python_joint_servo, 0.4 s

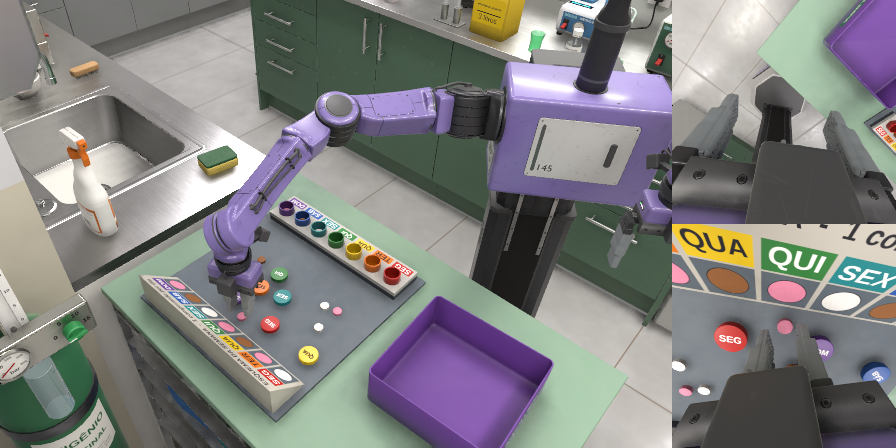R joints 109 71 51 55 -46 -92 18, 485 -652 940, 0 0 -100, -19 -98 0, 27. L joints 155 2 37 82 12 -95 65, 487 44 1206, 0 0 -100, 0 -100 0, 94. Torso joints 781. Base. Camera 1191 -340 1845, -73 -12 -67, -17 98 1
right.servo_j([1.899, 1.234, 0.895, 0.955, -0.795, -1.601, 0.322])
right.gripper.move(0.027)
left.servo_j([2.705, 0.031, 0.642, 1.425, 0.213, -1.654, 1.139])
left.gripper.move(0.094)
torso.move(0.781)
base.move(0.000, 0.000, 0.000)

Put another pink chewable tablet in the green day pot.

right.servo_j([1.839, 1.218, 0.881, 0.934, -0.785, -1.524, 0.275])
left.servo_j([2.706, 0.032, 0.641, 1.427, 0.213, -1.653, 1.139])
